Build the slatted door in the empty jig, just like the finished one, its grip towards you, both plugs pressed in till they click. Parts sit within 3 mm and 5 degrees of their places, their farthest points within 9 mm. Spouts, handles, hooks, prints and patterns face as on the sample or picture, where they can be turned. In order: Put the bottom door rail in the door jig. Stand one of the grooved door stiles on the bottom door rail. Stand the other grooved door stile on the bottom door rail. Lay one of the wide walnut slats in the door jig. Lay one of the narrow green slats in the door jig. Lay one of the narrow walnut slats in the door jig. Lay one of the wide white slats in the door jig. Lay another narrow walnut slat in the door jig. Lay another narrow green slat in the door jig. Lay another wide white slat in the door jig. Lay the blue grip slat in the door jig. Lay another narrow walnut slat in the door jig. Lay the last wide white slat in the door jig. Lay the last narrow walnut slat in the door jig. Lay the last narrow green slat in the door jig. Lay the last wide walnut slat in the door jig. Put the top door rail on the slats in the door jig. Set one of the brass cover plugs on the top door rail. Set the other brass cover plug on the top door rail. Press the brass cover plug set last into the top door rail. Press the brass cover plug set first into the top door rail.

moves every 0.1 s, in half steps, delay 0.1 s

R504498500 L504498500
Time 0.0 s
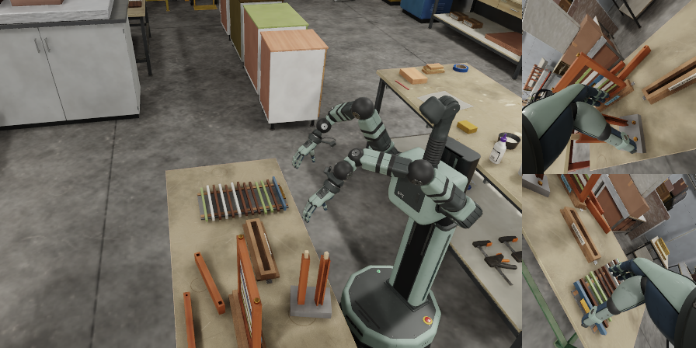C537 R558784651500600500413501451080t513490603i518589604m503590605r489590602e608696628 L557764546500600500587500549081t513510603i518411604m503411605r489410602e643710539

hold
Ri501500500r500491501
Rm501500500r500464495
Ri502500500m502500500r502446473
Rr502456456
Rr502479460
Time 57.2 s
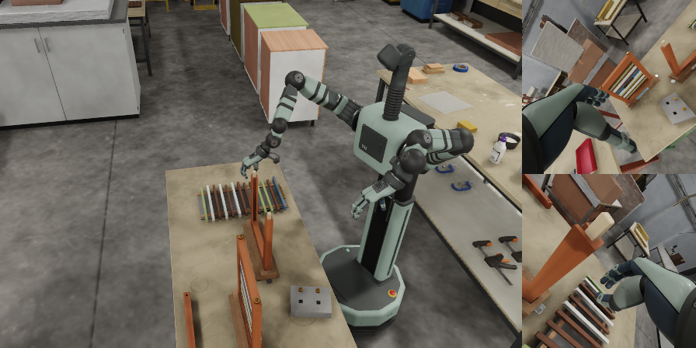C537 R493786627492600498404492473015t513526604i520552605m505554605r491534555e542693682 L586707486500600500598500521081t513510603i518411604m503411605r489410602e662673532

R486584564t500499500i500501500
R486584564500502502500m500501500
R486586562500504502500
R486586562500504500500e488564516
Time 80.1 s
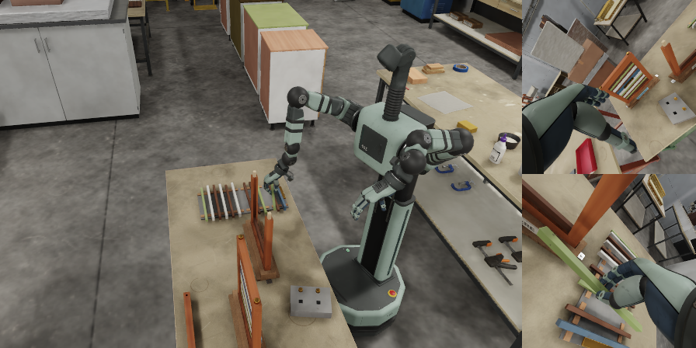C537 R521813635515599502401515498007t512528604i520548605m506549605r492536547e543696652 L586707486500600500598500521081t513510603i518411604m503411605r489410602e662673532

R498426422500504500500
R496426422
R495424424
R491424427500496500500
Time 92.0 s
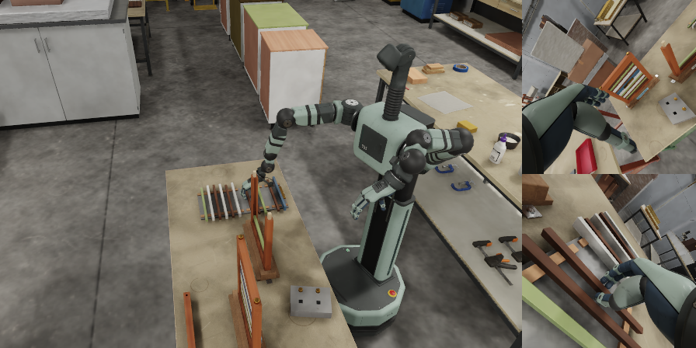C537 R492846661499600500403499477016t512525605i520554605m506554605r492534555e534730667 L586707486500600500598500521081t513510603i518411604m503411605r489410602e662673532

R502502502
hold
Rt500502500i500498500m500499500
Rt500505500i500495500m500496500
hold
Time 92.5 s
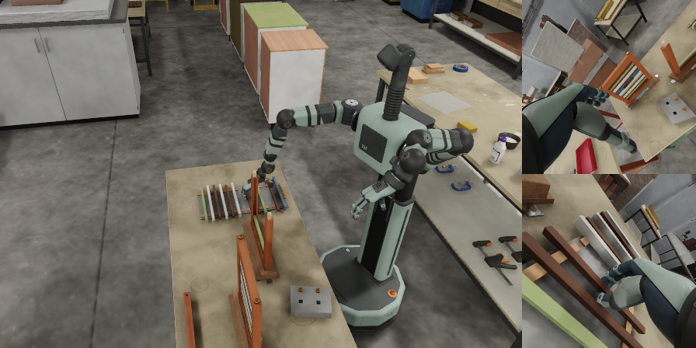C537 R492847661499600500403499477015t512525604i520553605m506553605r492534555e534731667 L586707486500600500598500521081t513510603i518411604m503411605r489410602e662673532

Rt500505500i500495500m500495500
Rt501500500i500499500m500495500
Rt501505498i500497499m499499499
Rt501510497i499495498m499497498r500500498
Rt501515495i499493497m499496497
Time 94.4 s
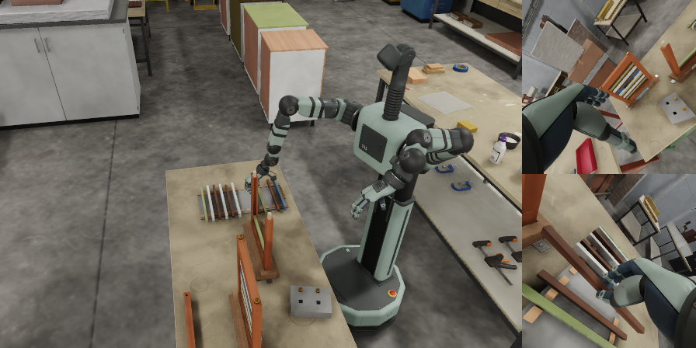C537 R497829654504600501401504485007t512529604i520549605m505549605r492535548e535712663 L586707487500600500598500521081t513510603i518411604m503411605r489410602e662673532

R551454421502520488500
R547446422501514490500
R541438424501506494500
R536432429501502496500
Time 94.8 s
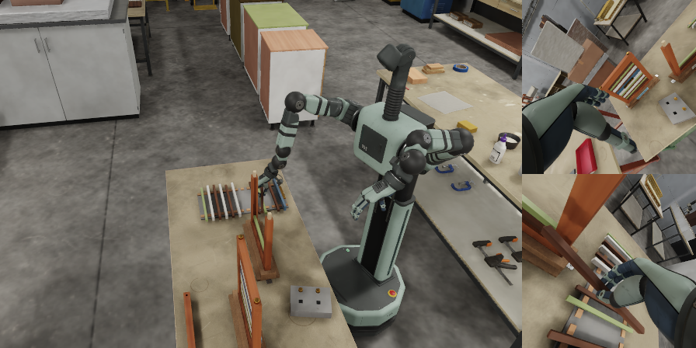C537 R509818634513599502401513499007t512529604i520549605m505549605r492536548e541701651 L586707486500600500598500521081t513510603i518411604m503411605r489410602e662673532

R530426430500498496500
R526422432500494498500
R522420433500492500500
R518422435498492500500
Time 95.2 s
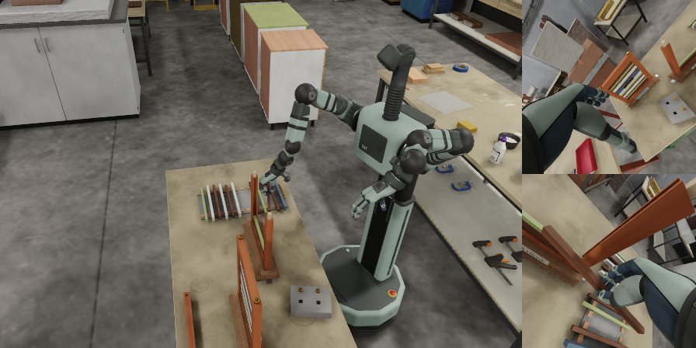C537 R516801619514599503401514497007t512529604i520549605m505549605r492536548e551689644 L586707486500600500598500521081t513510603i518411604m503411605r489410602e662673532

R510420432498492498500
R504418433500492498500
R496418432500490500500
R490422433500490500500
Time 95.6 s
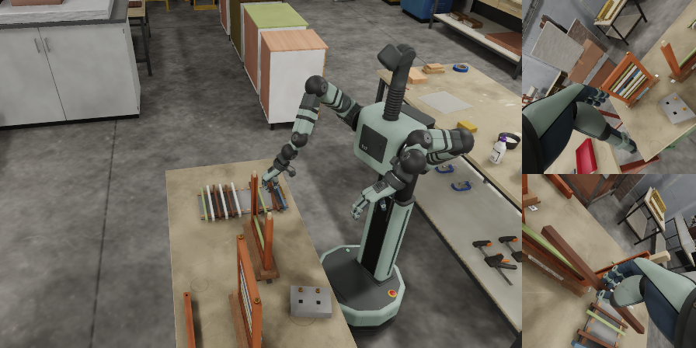C537 R518786606515599504401515492007t512529604i520549605m505549605r492536548e560679642 L586707486500600500598500521081t513510603i518411604m503411605r489410602e662673532

R482422436500490500500
R476422434498490500500
R472424435498490500500
R472426437500490500500
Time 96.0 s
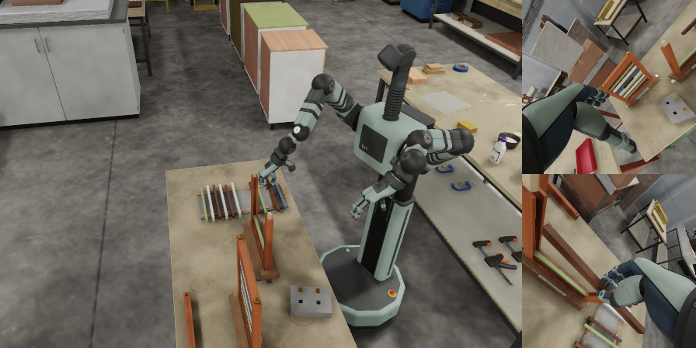C537 R513767588514599505402515484007t512529604i520549605m505549605r492536548e566675639 L586707486500600500598500521081t513510603i518411604m503411605r489410602e662673532

R475434445500492500500
R478448454498492500500
R484484472
R493522491
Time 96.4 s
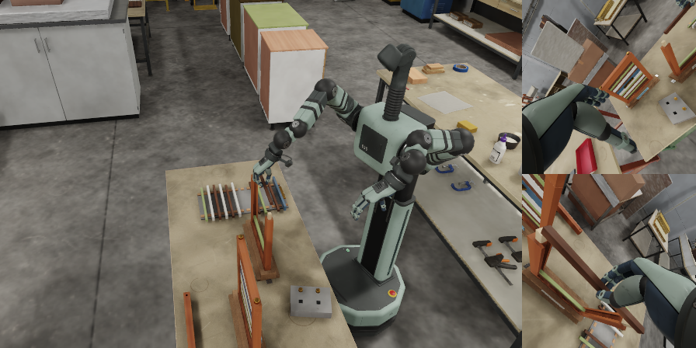C537 R508755575514599505404515477007t512529604i520549605m505549605r492536548e569678633 L586707486500600500598500521081t513510603i518411604m503411605r489410602e662673532

R498538500500500500500
R500536504
R502530504
R503526506
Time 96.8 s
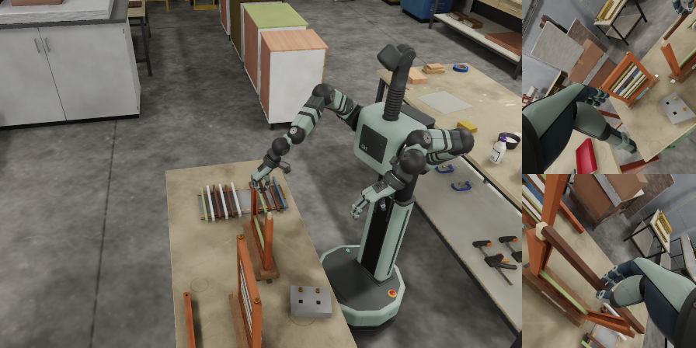C537 R507763574514599506404515477007t512529604i520549605m505549605r492536548e567682631 L586707486500600500598500521081t513510603i518411604m503411605r489410602e662673532

R502516504
hold
hold
R500498504
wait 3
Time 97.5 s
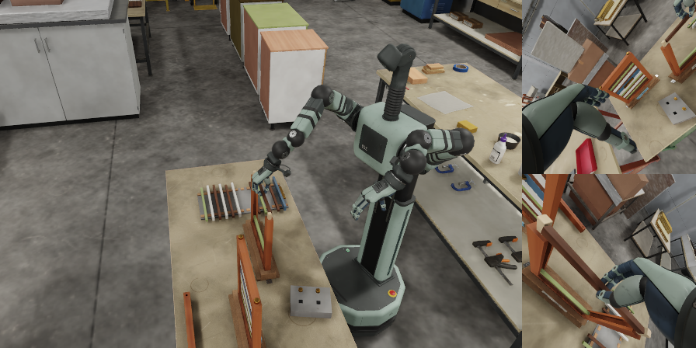C537 R508766575514599506404515477007t512529604i520549605m505549605r492536548e566683630 L586707486500600500598500521081t513510603i518411604m503411605r489410602e662673532

hold
hold
R501498506
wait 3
R500506504
R499512504502502498500
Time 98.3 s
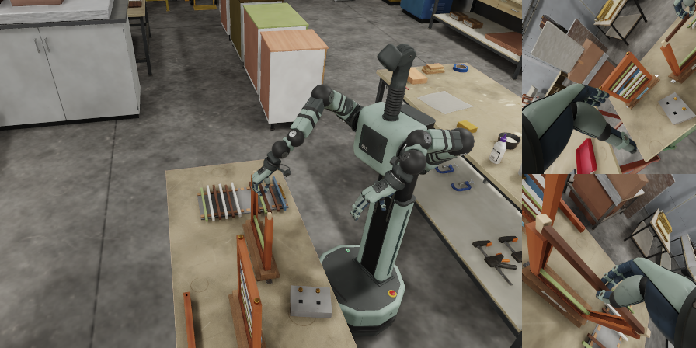C537 R507766575514599506404515477007t512529604i520549605m505549605r492536548e566683630 L586707486500600500598500521081t513510603i518411604m503411605r489410602e662673532

R497512504
R496508502
R496506502
R494502503500500502500
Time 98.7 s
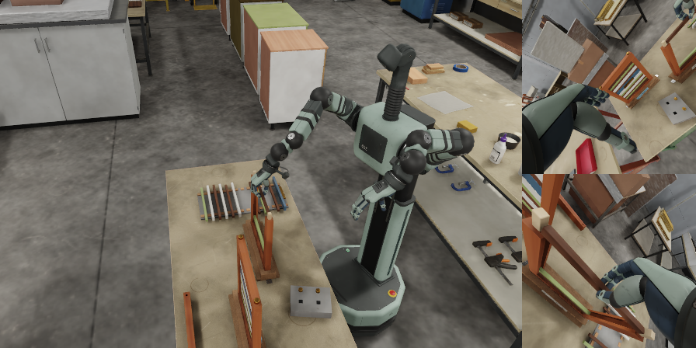C537 R507768575515599506404516478007t512529604i520549605m505549605r492536548e565685629 L586707486500600500598500521081t513510603i518411604m503411605r489410602e662673532

R500504504498500512500
R506506503495500521500
R508502503496500515500
hold
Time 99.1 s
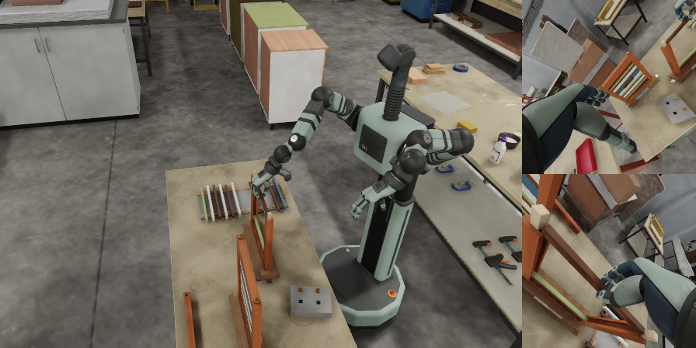C537 R506770575506600504403507477007t512529605i520549605m505549605r492536548e566684629 L586707486500600500598500521081t513510603i518411604m503411605r489410602e662673532

hold
hold
hold
hold
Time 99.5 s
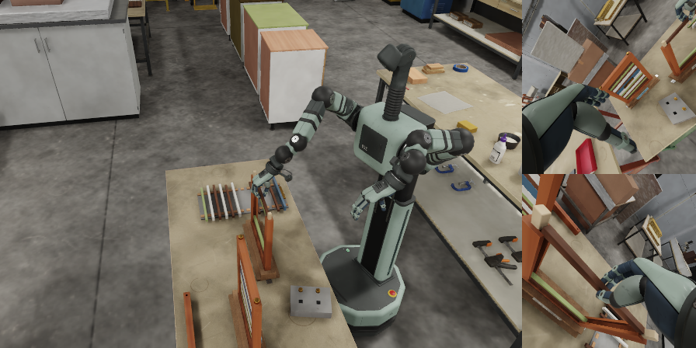C537 R506770575505600504403506478007t512529605i520549605m505549605r492536548e566684629 L586707486500600500598500521081t513510603i518411604m503411605r489410602e662673532

hold
R502520504500500504500
R502544504499500506500
R502564504497500508500
R500576504497500508500
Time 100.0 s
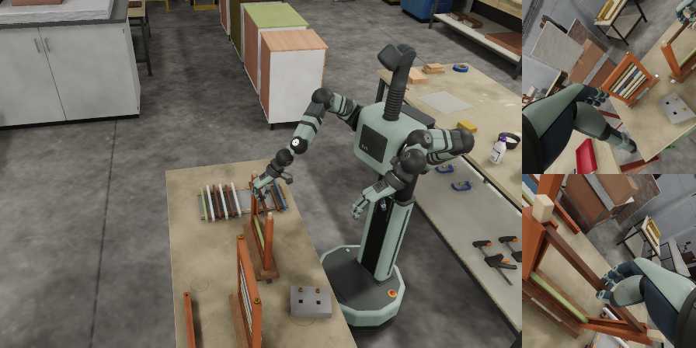C537 R507773575503600504403504477007t512529605i520549605m505549605r492536548e566686628 L586707486500600500598500521081t513510603i518411604m503411605r489410602e662673532

R501580506
R502580504
R502580504500500502500
R500580504
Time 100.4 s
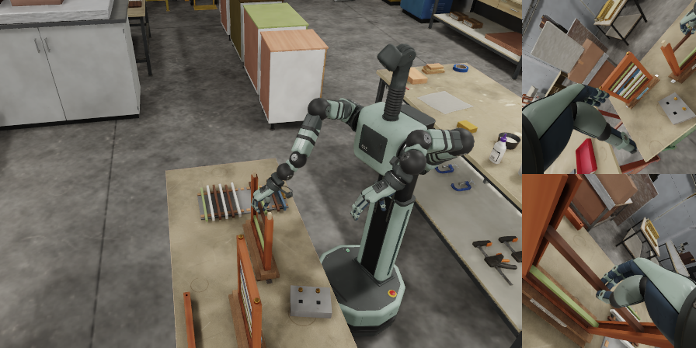C537 R507790575499600503403500477007t512529605i520549605m505549605r492536548e562696623 L586707486500600500598500521081t513510603i518411604m503411605r489410602e662673532

R500578504e481568490
R500578502e477574497
R500576504e481574496
R501570506e489568495
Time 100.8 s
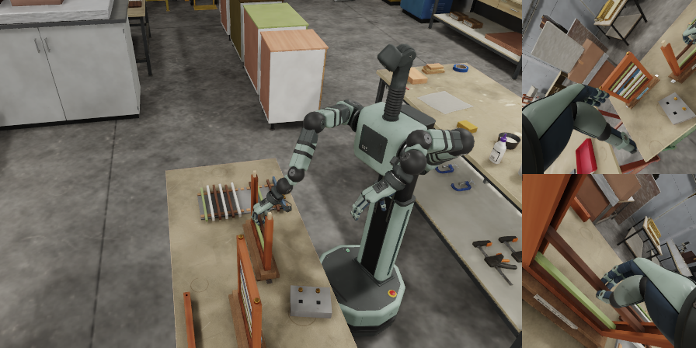C537 R507810575499600503403499477007t512529605i520549605m505549605r492536548e558711621 L586707486500600500598500521081t513510603i518411604m503411605r489410602e662673532

R500556504e494558499
R500540504e493546505
R500518504e495526505
Re498510502
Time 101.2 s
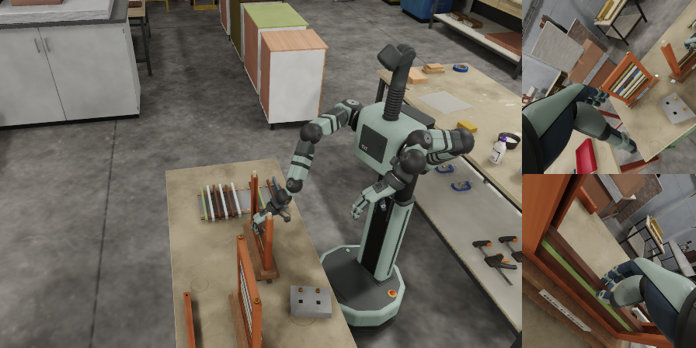C537 R507822575499600502403499477007t512529605i520549605m505549605r492536548e556723621 L586707486500600500598500521081t513510603i518411604m503411605r489410602e662673532

hold
hold
hold
hold
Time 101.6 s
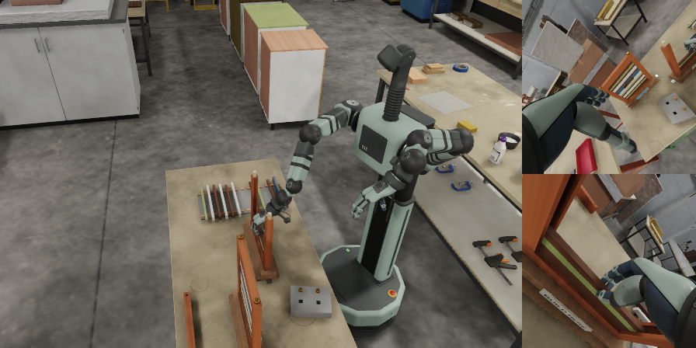C537 R507823575499600502403499477007t512529605i520549605m505549605r492536548e556723621 L586707486500600500598500521081t513510603i518411604m503411605r489410602e662673532

hold
Rt500507498i499496499m500497499
Rt500499500i500499500m500499500
R500496504i500501500m500501500
R502492504
R503474506t500500499i500501500m500501500
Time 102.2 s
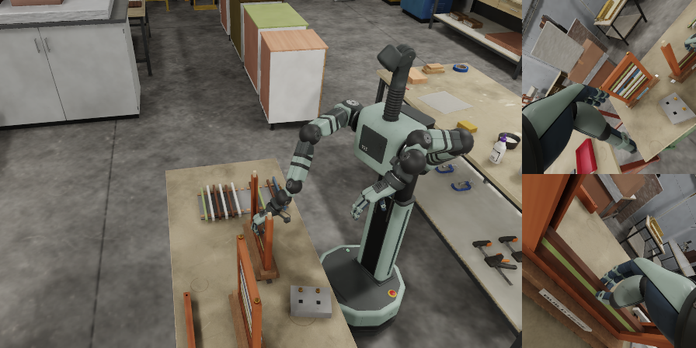C537 R507823575499600502403499477010t512527605i520550605m505550605r492536548e556723621 L586707486500600500598500521081t513510603i518411604m503411605r489410602e662673532

R505458511t500499500i500501500m500501500
R514462534498500500500t500497500i500503500m500503500
R522474562i500502500m500502500r500499504
R530480583498498500500
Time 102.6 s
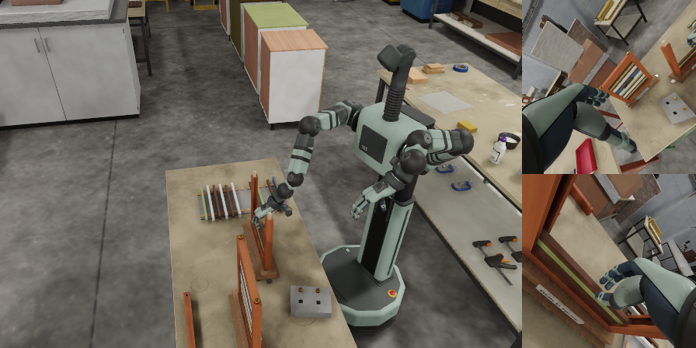C537 R508817578498600502403499477012t512527604i520552605m505552605r492536548e555715623 L586707486500600500598500521081t513510603i518411604m503411605r489410602e662673532

R534484597i500501500r500499505
R531488605500498498500r500499504
R525494608500498498500r500499503
R511506607500498500500r500500502
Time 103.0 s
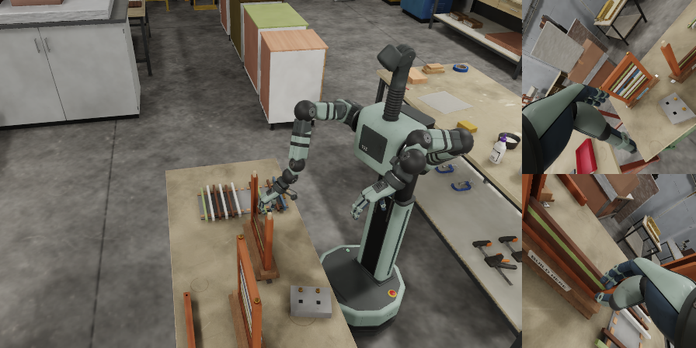C537 R514813599499600501403499476016t512525605i520554605m505553605r492534553e550703634 L586707486500600500598500521081t513510603i518411604m503411605r489410602e662673532

R493518610500496500500
R470530600r500500501
R453538592
R444546586500498500500
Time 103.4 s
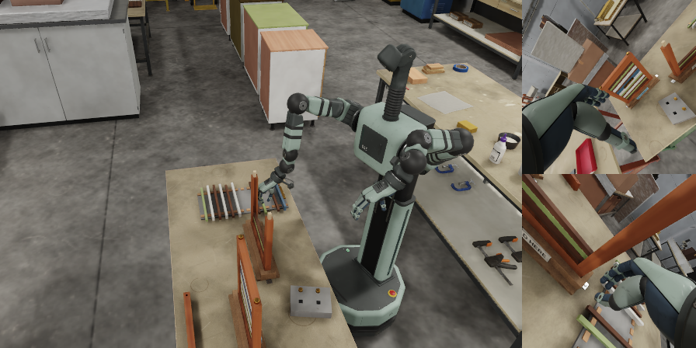C537 R511818624499600500404499474016t512525605i520554605m505553605r492534555e543701647 L586707486500600500598500521081t513510603i518411604m503411605r489410602e662673532

R435548581
R431542579
R429532575500502502500
R423522574
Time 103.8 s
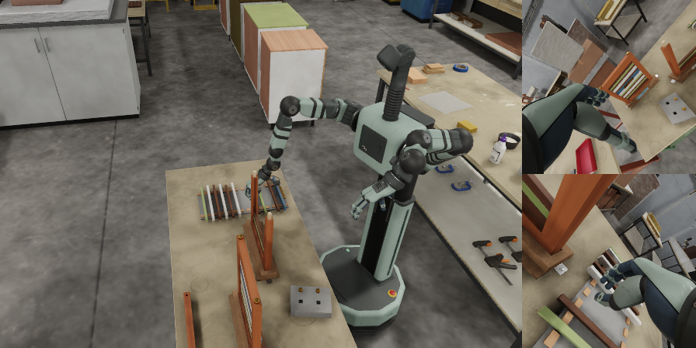C537 R496827641499600500404499473016t512525605i520554605m505553605r492534555e537710659 L586707486500600500598500521081t513510603i518411604m503411605r489410602e662673532

R420516570500504500500
R427518563500504500500
R442526550500504500500
R465532530
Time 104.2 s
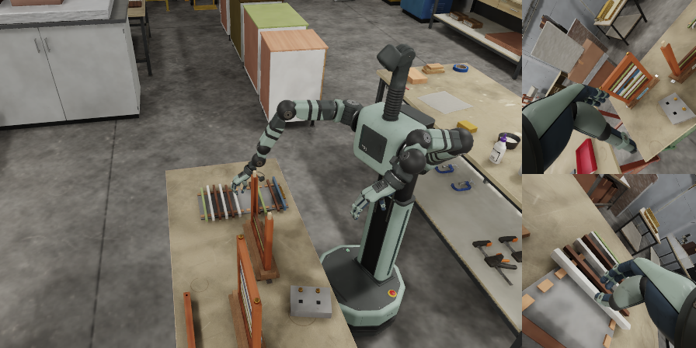C537 R479833655499600500403499476016t512525605i520554605m505553605r492534555e534720667 L586707486500600500598500521081t513510603i518411604m503411605r489410602e662673532

R488534514
R500520502
hold
hold
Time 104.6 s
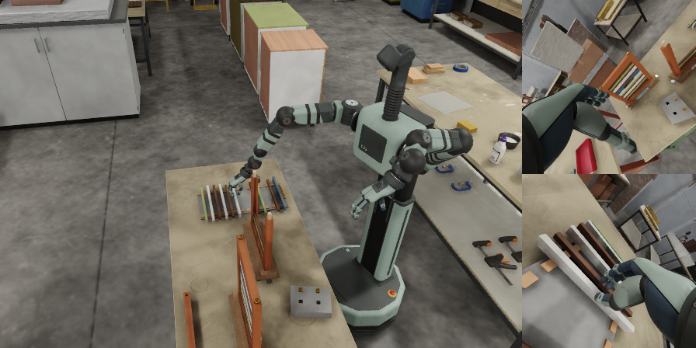C537 R475839657499600500403499477016t512525605i520554605m505553605r492534555e534729669 L586707486500600500598500521081t513510603i518411604m503411605r489410602e662673532

R502500500
hold
hold
hold
hold
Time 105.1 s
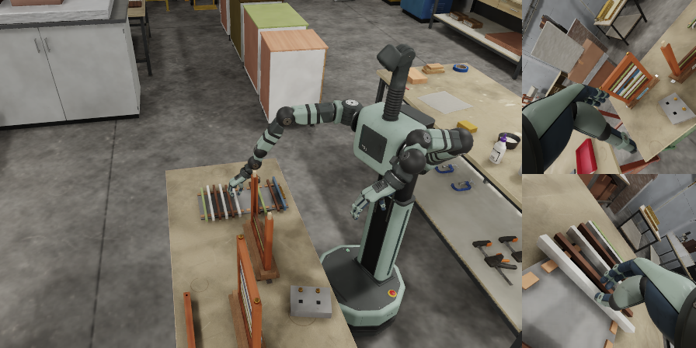C537 R475839657499600500403499477016t512525605i520554605m505553605r492534555e534729669 L586707486500600500598500521081t513510603i518411604m503411605r489410602e662673532

hold
R502496500
hold
R502498500
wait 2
R502508502
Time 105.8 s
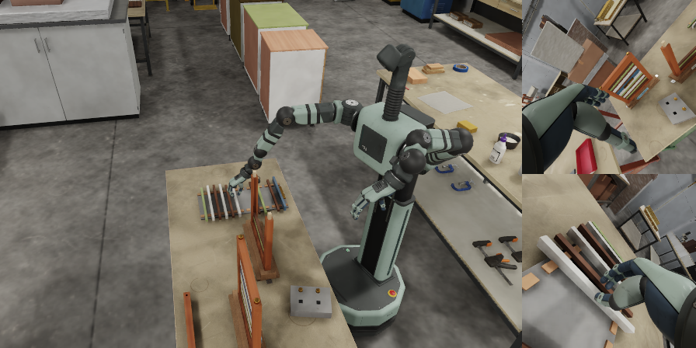C537 R476838657499600500403499477016t512525605i520554605m505553605r492534555e534729669 L586707486500600500598500521081t513510603i518411604m503411605r489410602e662673532

R504516501
R502520502
R500520502
R502520502
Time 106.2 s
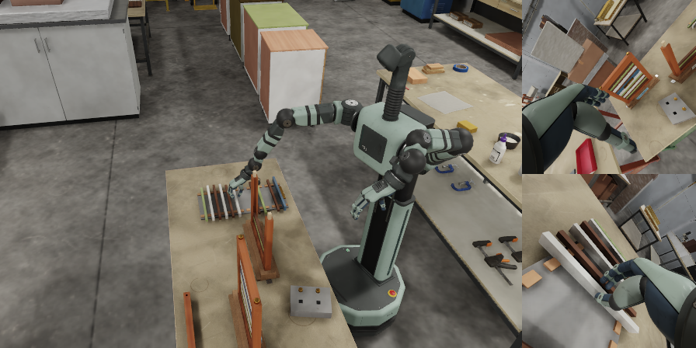C537 R476842657499600500403499477016t512525605i520554605m505553605r492534555e534732668 L586707486500600500598500521081t513510603i518411604m503411605r489410602e662673532

R502516500
R502508500500502502500
hold
hold
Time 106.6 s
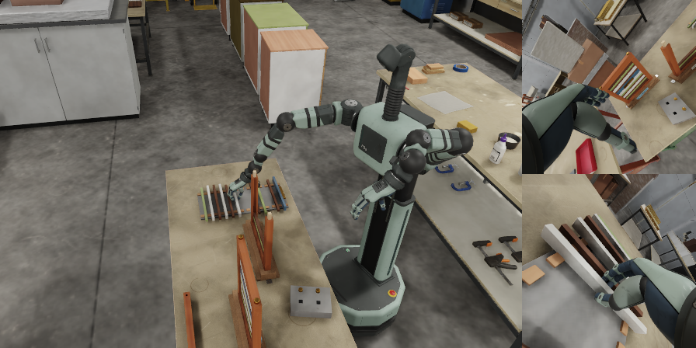C537 R476845657499600500403499477016t512525605i520554605m505553605r492534555e534736668 L586707486500600500598500521081t513510603i518411604m503411605r489410602e662673532

Rt500502500i500498500m500498500
Rt500505500i500495500m500495500
Rt500505500i500495500
Rt500505500i500494500m500495500
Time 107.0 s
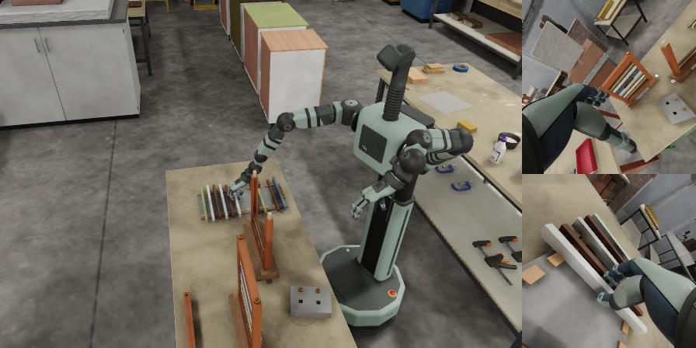C537 R476846657499600500403499477013t512526605i520552605m505552606r492534555e534736668 L586707486500600500598500521081t513510603i518411604m503411605r489410602e662673532

Rt500502499i499498499m500499499
Rt501506498i499497499m500497498r500500499
Rt501511496i498495498m500495497r500500497
Rt502514495i499494498m500493497
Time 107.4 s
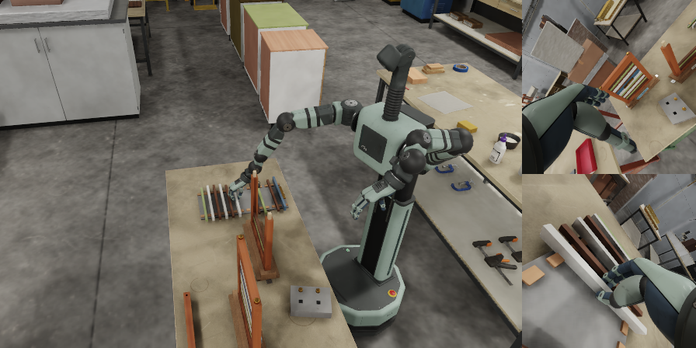C537 R476845657499600500403499477009t512528605i520550606m505550605r492534555e534736668 L586707486500600500598500521081t513510603i518411604m503411605r489410602e662673532

hold
Rt501512496i499493497r500500498
Rr500500498
Rr500500498
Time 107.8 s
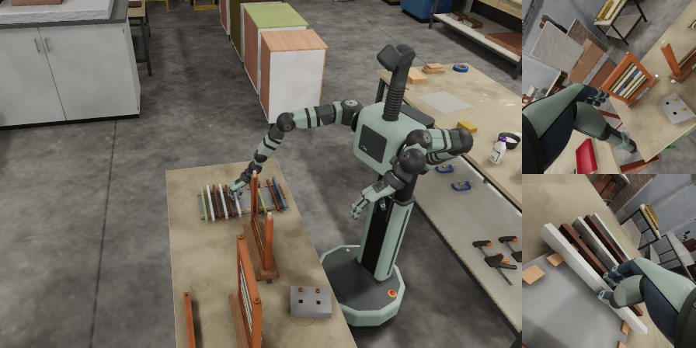C537 R476846657499600500403499477007t513530604i520550605m505550605r492534552e534736668 L586707486500600500598500521081t513510603i518411604m503411605r489410602e662673532

hold
R502494502r500500498
R502476500
R502456500
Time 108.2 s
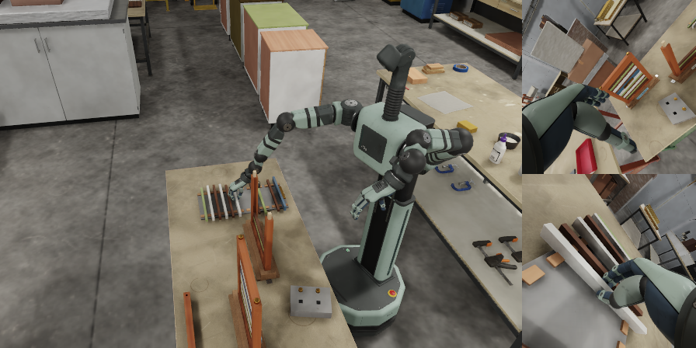C537 R476845657499600500403499477007t512529604i520549605m505550605r492534550e534736668 L586707486500600500598500521081t513510603i518411604m503411605r489410602e662673532

R504436498500500498500i499494498r500501498
R507426495500504496500
R516436482501512492500
R526450469502518486500
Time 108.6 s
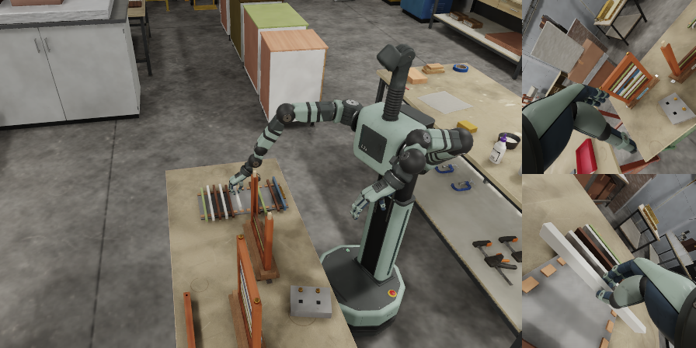C537 R476833657500600500402500479007t512529604i520549605m505550605r492534548e534723669 L586707486500600500598500521081t513510603i518411604m503411605r489410602e662673532

R529446458504522481500r500501499
R526434450504520481500
R516420450502512488500
R504410455501502496500
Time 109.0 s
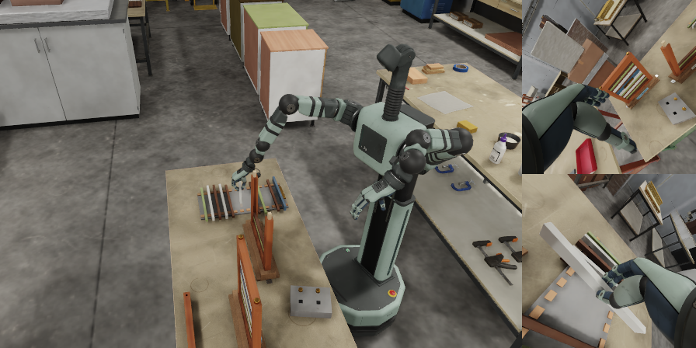C537 R482820648512599503401512493007t512529604i520549605m505550605r492535547e536709663 L586707486500600500598500521081t513510603i518411604m503411605r489410602e662673532

R499404458500496498500
R497402458498494498500
R495402458500494500500
R497402456500494500500
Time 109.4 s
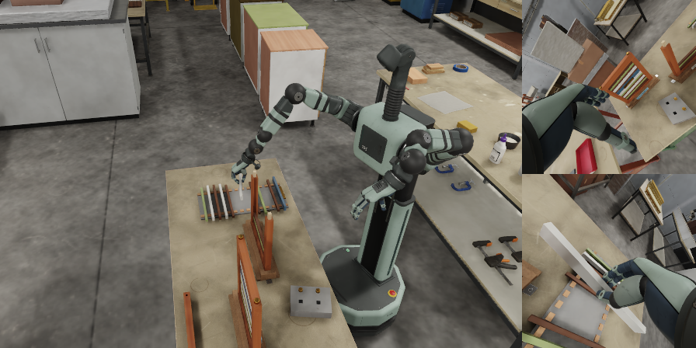C537 R482800638514599503401514493007t512529604i520549605m505550605r492536547e542694660 L586707486500600500598500521081t513510603i518411604m503411605r489410602e662673532

R496400454500494500500
R499404456500496500500
R504410449500494500500
R513414440500494500500
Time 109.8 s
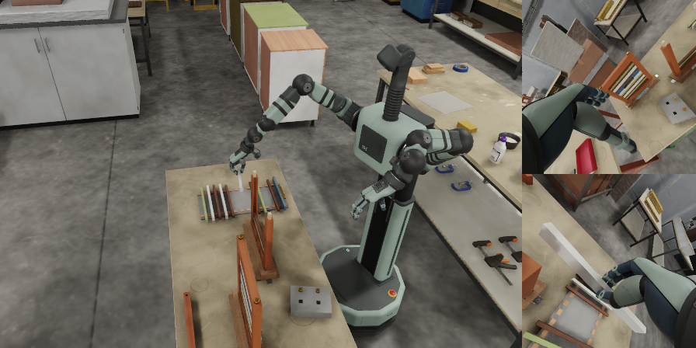C537 R481781629514599504402514489007t512529604i520549605m505550605r492536547e550683657 L586707486500600500598500521081t513510603i518411604m503411605r489410602e662673532

R520422431500494500500
R527434426500494500500
R536446419498494498500
R544458416498494498500
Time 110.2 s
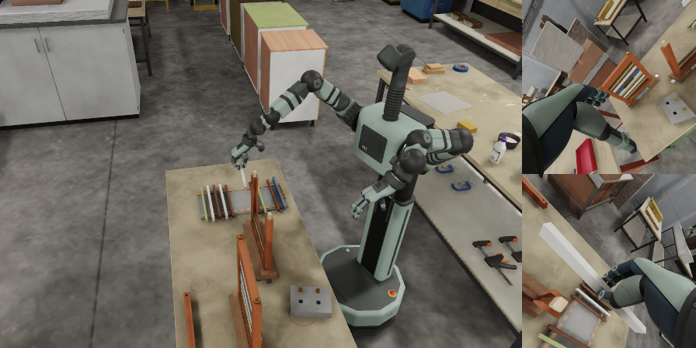C537 R485762613513599505402514485007t512529604i520549605m505550605r492536547e557677651 L586707486500600500598500521081t513510603i518411604m503411605r489410602e662673532

R548468413500496500500
R552476413500496500500
R554482413500494500500
R554484415
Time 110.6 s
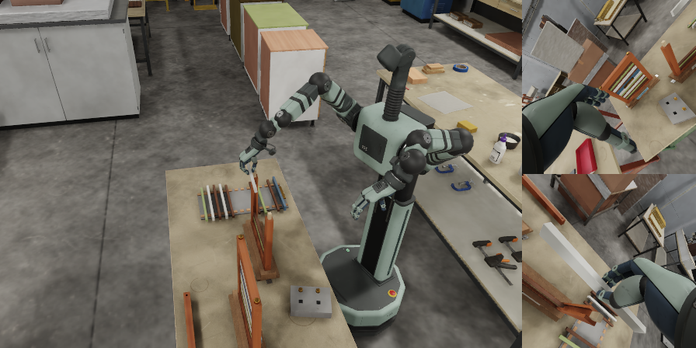C537 R496755594514599505403515481007t512529604i520549605m505550605r492536547e565676641 L586707486500600500598500521081t513510603i518411604m503411605r489410602e662673532

R547488426500496500500
R537494441498496500500
R524516465
R511536489
